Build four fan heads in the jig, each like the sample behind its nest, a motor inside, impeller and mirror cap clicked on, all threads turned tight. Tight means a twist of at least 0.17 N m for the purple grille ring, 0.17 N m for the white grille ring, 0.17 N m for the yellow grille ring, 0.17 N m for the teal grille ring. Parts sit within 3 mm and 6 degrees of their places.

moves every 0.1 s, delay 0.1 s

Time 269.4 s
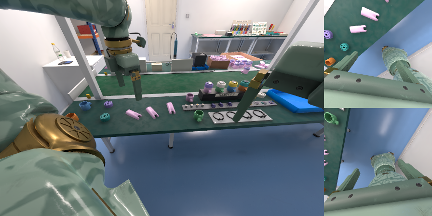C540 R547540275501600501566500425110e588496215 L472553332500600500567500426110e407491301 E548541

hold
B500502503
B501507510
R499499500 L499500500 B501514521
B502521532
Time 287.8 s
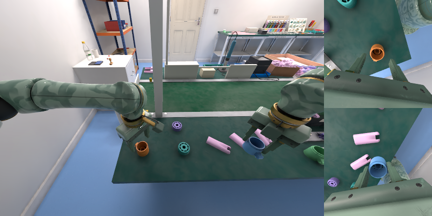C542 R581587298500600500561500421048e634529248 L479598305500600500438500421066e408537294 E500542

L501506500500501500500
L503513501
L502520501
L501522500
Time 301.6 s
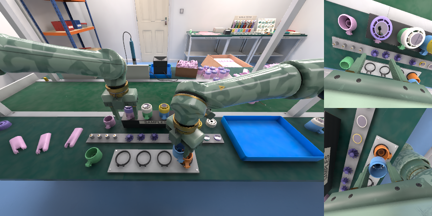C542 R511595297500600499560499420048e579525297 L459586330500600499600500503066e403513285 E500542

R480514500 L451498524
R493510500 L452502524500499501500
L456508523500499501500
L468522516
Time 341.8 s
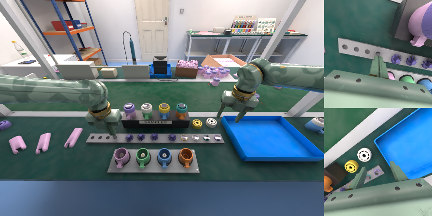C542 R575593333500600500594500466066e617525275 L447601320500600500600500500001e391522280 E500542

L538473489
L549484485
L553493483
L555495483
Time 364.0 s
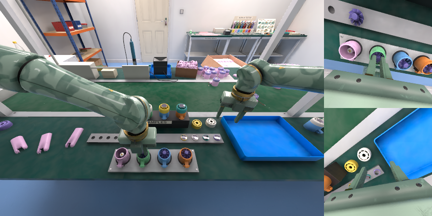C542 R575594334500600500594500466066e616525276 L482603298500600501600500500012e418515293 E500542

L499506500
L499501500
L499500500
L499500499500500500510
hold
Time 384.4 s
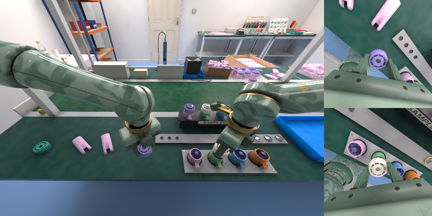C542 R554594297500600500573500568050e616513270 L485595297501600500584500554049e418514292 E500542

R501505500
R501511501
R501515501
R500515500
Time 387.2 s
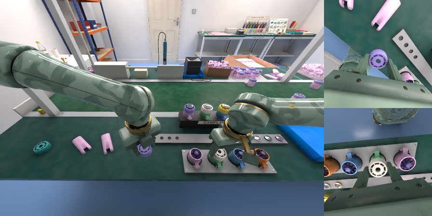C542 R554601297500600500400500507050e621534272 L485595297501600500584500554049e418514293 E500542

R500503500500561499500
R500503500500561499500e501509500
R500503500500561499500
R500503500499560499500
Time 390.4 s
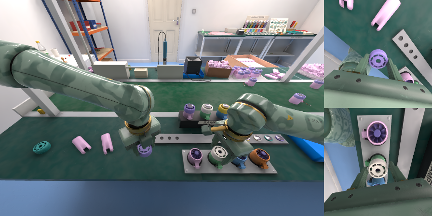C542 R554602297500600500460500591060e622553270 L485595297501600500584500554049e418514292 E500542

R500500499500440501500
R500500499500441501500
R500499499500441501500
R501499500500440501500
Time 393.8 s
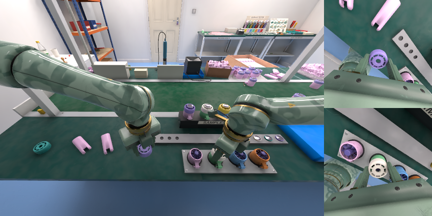C542 R554602297500600500575500567050e620528272 L485595297501600500584500554049e418514293 E500542

R500503500500546499500
R500503500500557499500
R500503499500560499500
R500503499500561499500
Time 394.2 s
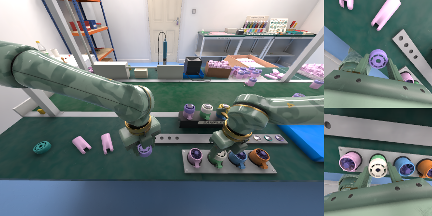C542 R554602297500600500599500511050e620530272 L485595297501600500584500554049e418514293 E500542

R500503499500560499500
R500503499499561499500
R500502499499561499500
R500502499499561499500
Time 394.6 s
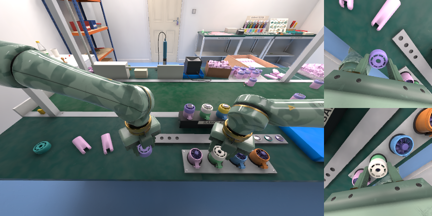C542 R554602297500600501573500432050e621534272 L485595297501600500584500554049e418514293 E500542

R500502499500560499500
R500502499500560499500
R500502499499560500500
R500502499499561500500e501508499
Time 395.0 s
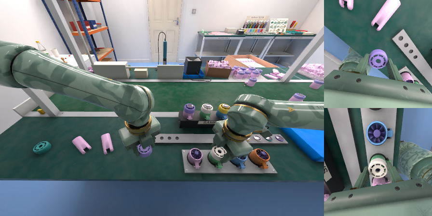C542 R555602297501600501497501400050e622539272 L485595297501600500584500554049e418514292 E500542

R499502499499561499500
R499502499499561499500
R499502499500560499500
R499502499500560500500
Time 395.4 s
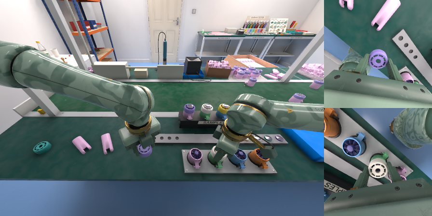C542 R555602297501600500416501446050e622542272 L485595297501600500584500554049e418514292 E500542

R499502499500560500500
R499502499500561500500
R499502500500561500500
R499502500499561500500
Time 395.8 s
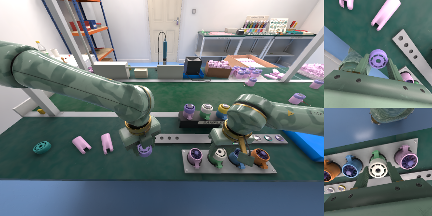C542 R555602297501600500402500518050e622547271 L485595297501600500584500554049e418514292 E500542

R499502500500561500500
R499502500500560500500e500510498
R499502500500561500500
R499501500500561500500
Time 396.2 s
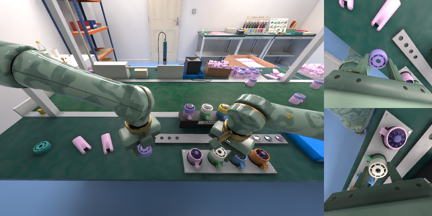C542 R554603297500600500459500591050e622551271 L485595298501600500584500554049e418514293 E500542

R500501500500560500500
R500501500500560500500
R500501500500559499500
R499501500500553499500
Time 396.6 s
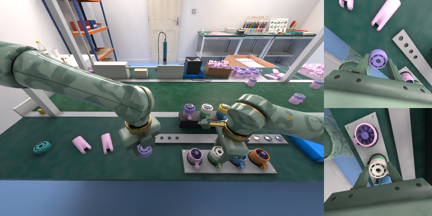C542 R555603297500600500532500595050e621557270 L485595298501600500584500554049e418514293 E500542

R499501500501547500500
R499501500501540500500e496521497
R499501500500525500500
hold
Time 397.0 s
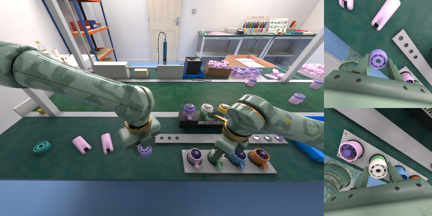C542 R554603297500600501580500560051e620563269 L485595297501600500584500554049e418514292 E500542

R500500499500504500500
hold
hold
R500501499500502500510
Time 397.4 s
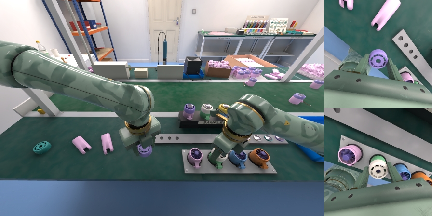C542 R554603297500600501582500557050e620563269 L485595297501600500584500554049e418514292 E500542

hold
hold
hold
R500496500
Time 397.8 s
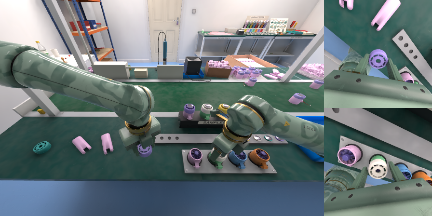C542 R554603297500600501583500556060e620563269 L485595297501600500584500554049e418514292 E500542

R500487500
R500476500 L502499500
R500463500 L510498500500497500500
R504456502500498500500 L521498499500493500500
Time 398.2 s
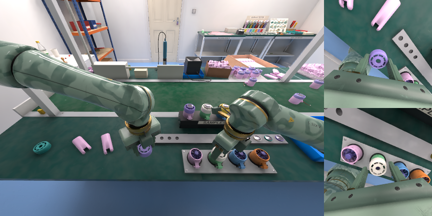C542 R555596297500600501583500556060e620558271 L486595298501600500584500554049e419514293 E500542

R516459510499492500500 L534497499501488500500
R530469519499485500506 L543496500501485500500
R541483527500479500500 L550496500500483500500
R546494531500476500500 L553496500500483500500
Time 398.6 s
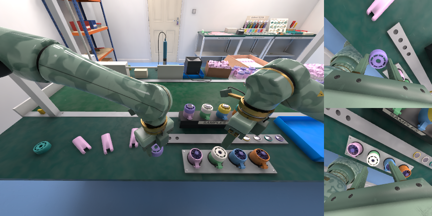C542 R563581303499600500574500567066e625548268 L501594298500600500573500568049e437510294 E500542

R548500532500475500500 L553496500501483500500
R549500533501475500500 L553495500501482499500
R549500532501475500500 L550496499500483499500
R549500532501475500500 L544498499500485499500e545497486
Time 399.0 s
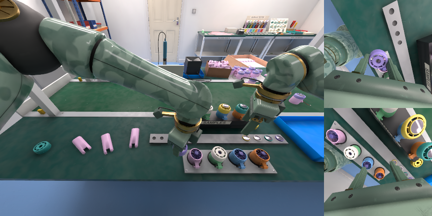C542 R582581316499600500546501589066e628543262 L523592297500600500554500584049e459509292 E500542

R549501533501475499500 L529505500500490499500e533496487
R550500533501475499500 L515509500501495499500
R549500533501475499500 L505508500
R547504532501476499500
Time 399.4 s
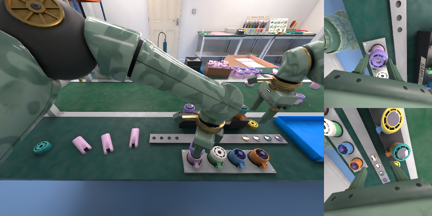C542 R603581330499600499511501599066e627540264 L534595298500600500543500590049e468510289 E500542

R541517528501479499500
R532531521501483499500
R518544511501490499500
R506548504
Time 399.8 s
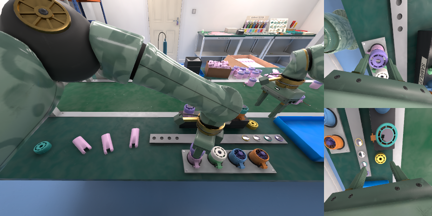C542 R618589340499600499484501599066e624543268 L534596298500600500543499590049e468510289 E500542

R500540500
R499527499
R500513499
hold
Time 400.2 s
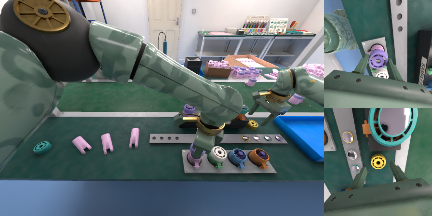C542 R619604340499600500483500598066e624549268 L534596298500600500543499590049e468510289 E500542

hold
L499501499
L499509498
L500516498
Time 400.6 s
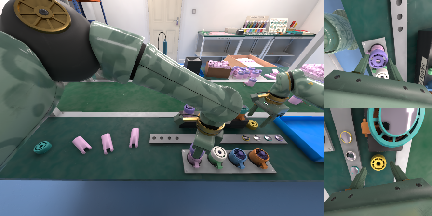C542 R619604340499600500483500598066e624549268 L533597298500600500543499590049e468510289 E500542

L500518498
L500514499
L499508499
R499500500 L499505500500503500500
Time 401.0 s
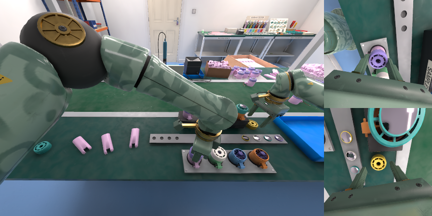C542 R619604341499600500483500598066e624549268 L534602297500600501543499590049e470513290 E500542

L499505500499523500500
L499505500500546500500
L499505500500558500500
L499505500500560500500
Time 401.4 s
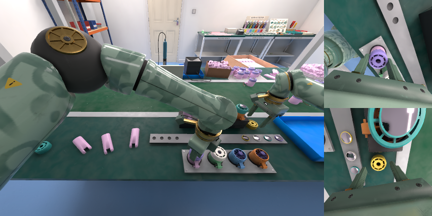C542 R619605341499600500483500598066e624549268 L534602297500600500588500548049e467519293 E500542

L499505500499561500500
L499505500500561500500
L500505500500561500500
L500505500500561500500
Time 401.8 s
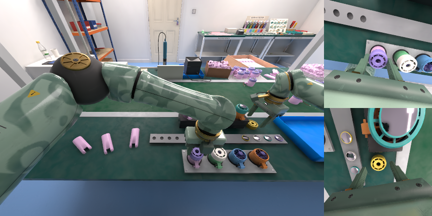C542 R619605341499600500483500598066e624549268 L534602297500600500597500475049e464528297 E500542

L500504500499561500500
L500504500499561500500
L500504500500561500500
L500504500500561499500
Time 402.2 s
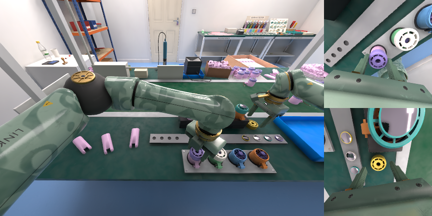C542 R619604341499600500483500598066e624549268 L534602297500600500544500410049e462537298 E500542

L500504500500561500500
L500504499500561500500
L500504499500561500500
L500504499500560500500
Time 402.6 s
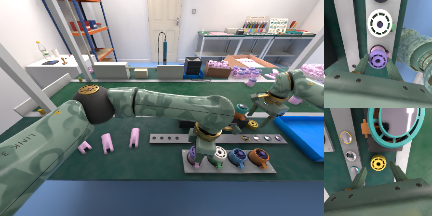C542 R619605341499600500483500598066e624549268 L534602297500600500451500413049e461545298 E500542

L500503499500561500500
L500503499500560500500
L499503500500561500500
L499503500500561500500e501525496
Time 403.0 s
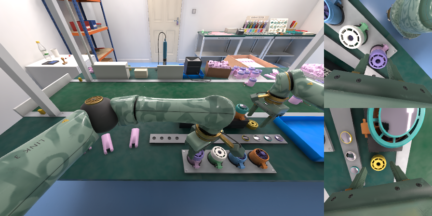C542 R619605341499600500483500598066e624549268 L534602297500600500405500470049e461553297 E500542

L499503500500560500500
L499503499500561500500
L499503499500561500500
L499503500500561500500e504524493
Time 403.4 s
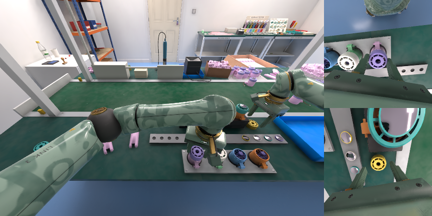C542 R619604340499600500483500598066e624549268 L534602297500600500415500553049e462561295 E500542

L499503500500560500500
L499502500500561500500e502513495
L499502500500560500500e499504498
L499502500500561500500e499502500
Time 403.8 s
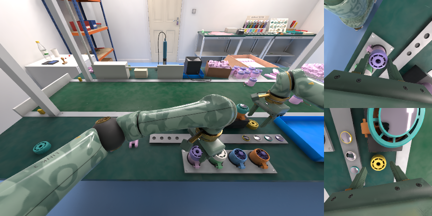C542 R619604340499600500483500598066e624549268 L534602297500600500483500599049e464566294 E500542

L499502500500561500500
L499502500500557500500
L499502500501536500500
L499502500500515500500
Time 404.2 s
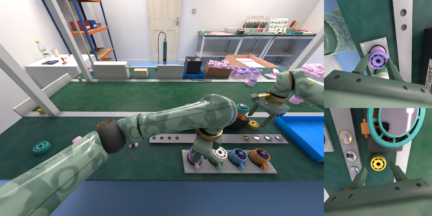C542 R619604340499600500483500598066e625549268 L534602297500600500555500583049e465569292 E500542

hold
hold
L499502501500500500510
hold
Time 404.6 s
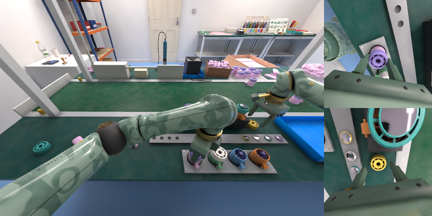C542 R619604340499600500483500598066e625549268 L534602297500600500556500583052e465569292 E500542

hold
hold
L500499499501496500500
L500499499500477500500
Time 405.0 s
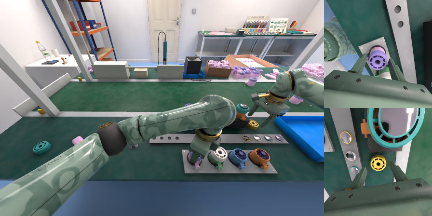C542 R619604340499600500483500598066e625549268 L534603297500600500552500586059e465569292 E500542

L499499499500455500500
L499499500500443500500
L500500499500441500500
L500500500500440500500
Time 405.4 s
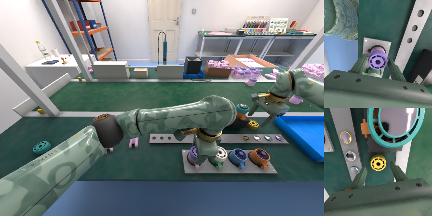C542 R619604340499600500483500598066e625549268 L534603297500600500485500599059e463562295 E500542

L500499500500440500500
L499499499500440500500e497483504
L499499499500440500500
L500500499500441500500
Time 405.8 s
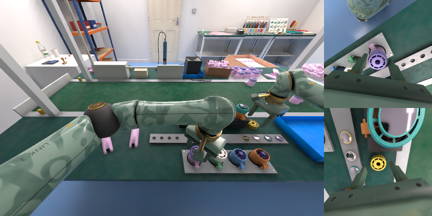C542 R619604340499600500483500598066e625549268 L533603297499600500415499552059e461554297 E500542

L500500500500441500500
L500499499500440500500
L499499499500440500500
L500499499500441500500
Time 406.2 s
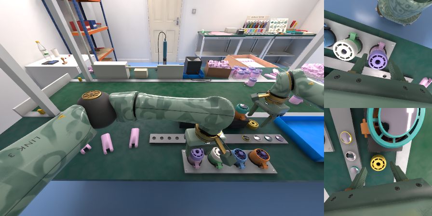C542 R619604340499600500483500598066e624549268 L533603297499600500405499470059e461545298 E500542

L500499499500440500500
L500499499500440500500
L499500499500441500500
L499500499500441500500
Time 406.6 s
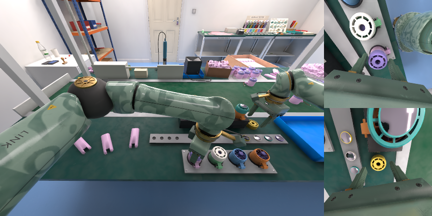C542 R619604340499600500483500598066e624549268 L534603297500600500460500408059e462536298 E500542

L500499499500440500500
L500499500500440500500
L500499500499441500500
L499500500499441500500
